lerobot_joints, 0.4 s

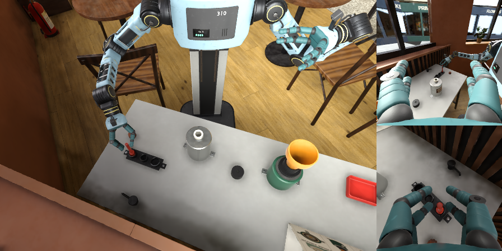R joints -10 50 9 109 67 -53 70, 519 -355 132, 67 32 -67, 42 -91 -1, 25, tips 19 -21 131, 19 20 131, -19 20 131, -19 -21 131. L joints 7 38 41 128 -55 86 -119, 353 241 467, 32 -94 -7, -95 -32 -1, 112, tips 19 66 131, 19 -66 131, -19 -66 131, -19 66 131. Torso joints 720. Base. Camera 921 -40 960, -51 -6 -86, -3 100 -5
{"right_j1.pos": -10.4, "right_j2.pos": 50.2, "right_j3.pos": 9.0, "right_j4.pos": 108.6, "right_j5.pos": 67.0, "right_j6.pos": -52.5, "right_j7.pos": 69.6, "right_grip.pos": 22, "right_thumb_x.pos": 18.6, "right_thumb_y.pos": -20.7, "right_thumb_z.pos": 131.2, "right_index_x.pos": 18.6, "right_index_y.pos": 20.4, "right_index_z.pos": 131.3, "right_middle_x.pos": -18.6, "right_middle_y.pos": 20.4, "right_middle_z.pos": 131.2, "right_ring_x.pos": -18.6, "right_ring_y.pos": -20.7, "right_ring_z.pos": 131.2, "left_j1.pos": 7.0, "left_j2.pos": 37.9, "left_j3.pos": 40.8, "left_j4.pos": 128.1, "left_j5.pos": -55.0, "left_j6.pos": 85.8, "left_j7.pos": -119.0, "left_grip.pos": 100, "left_thumb_x.pos": 18.6, "left_thumb_y.pos": 66.1, "left_thumb_z.pos": 131.0, "left_index_x.pos": 18.6, "left_index_y.pos": -66.2, "left_index_z.pos": 131.0, "left_middle_x.pos": -18.6, "left_middle_y.pos": -66.2, "left_middle_z.pos": 131.0, "left_ring_x.pos": -18.6, "left_ring_y.pos": 66.2, "left_ring_z.pos": 131.0, "t1.pos": 720.1, "forward.pos": 0.0, "left.pos": 0.0, "turn_left.pos": 0.0}

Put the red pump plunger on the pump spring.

{"right_j1.pos": -10.4, "right_j2.pos": 50.2, "right_j3.pos": 9.0, "right_j4.pos": 108.6, "right_j5.pos": 67.0, "right_j6.pos": -52.5, "right_j7.pos": 69.6, "right_grip.pos": 11, "right_thumb_x.pos": 18.6, "right_thumb_y.pos": -13.1, "right_thumb_z.pos": 131.2, "right_index_x.pos": 18.6, "right_index_y.pos": 12.7, "right_index_z.pos": 131.3, "right_middle_x.pos": -18.6, "right_middle_y.pos": 13.7, "right_middle_z.pos": 131.3, "right_ring_x.pos": -18.6, "right_ring_y.pos": -14.0, "right_ring_z.pos": 131.2, "left_j1.pos": 7.0, "left_j2.pos": 37.9, "left_j3.pos": 40.8, "left_j4.pos": 128.1, "left_j5.pos": -55.0, "left_j6.pos": 85.8, "left_j7.pos": -119.0, "left_grip.pos": 100, "left_thumb_x.pos": 18.6, "left_thumb_y.pos": 66.1, "left_thumb_z.pos": 131.0, "left_index_x.pos": 18.6, "left_index_y.pos": -66.2, "left_index_z.pos": 131.0, "left_middle_x.pos": -18.6, "left_middle_y.pos": -66.2, "left_middle_z.pos": 131.0, "left_ring_x.pos": -18.6, "left_ring_y.pos": 66.2, "left_ring_z.pos": 131.0, "t1.pos": 720.2, "forward.pos": -0.1, "left.pos": 0.0, "turn_left.pos": 0.0}
